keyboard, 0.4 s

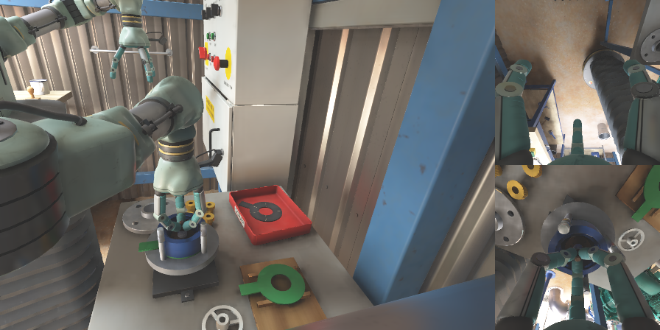R -115 340 423, 0 100 0, 27 0 -96, 4, tips 0 -10 145, 9 6 145, -9 5 145. L -372 133 953, 0 100 0, 71 0 -71, 142, tips 0 82 147, 71 -41 147, -71 -41 147. Base. Camera 462, 2 43 90, 100 -5 0

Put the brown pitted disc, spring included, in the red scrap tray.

R> a1 r12 x1
